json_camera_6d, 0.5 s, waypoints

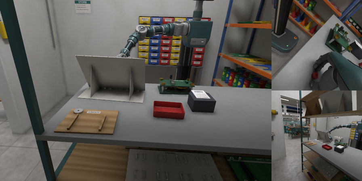R -8 -45 1227, -3 92 39, 100 3 1, 35, tips 15 22 125, 24 71 126, 6 71 125, -10 40 66, -21 39 60. Base. Camera 455, 2 -92 -39
{"arm": {"position": [-0.008, -0.045, 1.227], "rotation": [0.004, -0.388, 0.922, 0.999, 0.033, 0.010], "gripper": 0.035, "thumb": [0.015, 0.022, 0.125], "index": [0.024, 0.071, 0.126], "middle": [0.006, 0.071, 0.125], "ring": [-0.010, 0.040, 0.066], "little": [-0.021, 0.039, 0.060]}, "base": [0.000, 0.000, 0.000]}

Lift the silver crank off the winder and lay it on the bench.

{"arm": {"position": [-0.005, -0.104, 1.202], "rotation": [0.003, -0.387, 0.922, 0.999, 0.033, 0.010], "gripper": 0.035, "thumb": [0.015, 0.022, 0.125], "index": [0.024, 0.071, 0.126], "middle": [0.006, 0.071, 0.125], "ring": [-0.010, 0.041, 0.065], "little": [-0.021, 0.039, 0.060]}, "base": [0.000, 0.000, 0.000]}
